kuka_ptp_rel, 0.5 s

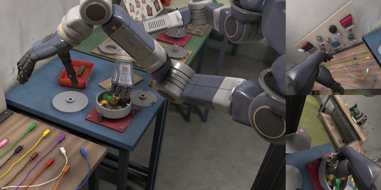R joints 65 74 -102 85 113 -67 -93, 433 -236 74, 11 3 -99, -20 98 0, 5, tips 15 32 125, 16 61 126, 7 44 68, -10 41 61, -21 40 54. L joints -43 75 40 81 -48 -98 -13, 590 66 337, 0 0 -100, -100 0 0, 96, tips 15 12 123, 21 -106 124, 4 -106 125, -13 -107 122, -28 -104 102. Torso joints 623. Base. Camera 351 742 803, 1 -81 -58, -99 -8 9

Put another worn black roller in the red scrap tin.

R: PTP_REL {A1 0.09, A2 2.09, A3 0.56, A4 1.07, A5 1.64, A6 -0.43, A7 0.87}
R: GRIP(1.7)
R: SET_thumb({thumb_x -0.8, thumb_y -1.2, thumb_z 0.1})
R: SET_index({index_x -0.9, index_y 2.7, index_z 0.3})
R: SET_middle({middle_x -0.1, middle_y 0.0, middle_z 3.8})
R: SET_ring({ring_x 0.1, ring_y -0.3, ring_z 2.6})
R: SET_little({little_x -1.1, little_y 0.2, little_z 2.1})
